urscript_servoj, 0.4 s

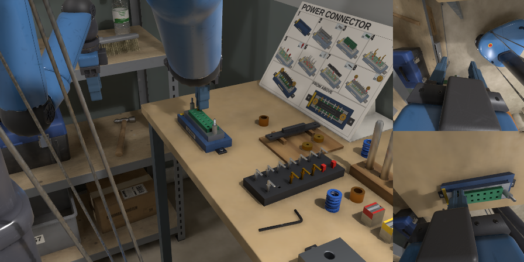R joints -41 39 54 0 -93 62, 517 163 63, 0 1 -100, -37 -93 0, 4. L joints 34 -9 129 0 -114 -69, 324 383 105, 9 6 -99, -56 -82 -10, 54. Torso joints 780. Base. Camera -201 -511 545, 62 60 -50, 69 -72 -2
servoj([-0.7113, 0.6853, 0.9381, 0.0055, -1.6216, 1.0860]) # right
rq_move(245) # right
servoj([0.6019, -0.1636, 2.2582, 0.0005, -1.9856, -1.2026]) # left
rq_move(109) # left
set_torso([0.780])
set_base([0.000, 0.000, 0.0000])

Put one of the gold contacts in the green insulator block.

servoj([-0.7100, 0.6869, 0.9750, 0.0130, -1.6647, 1.0854]) # right
rq_move(234) # right
set_base([0.000, 0.000, -0.0001])
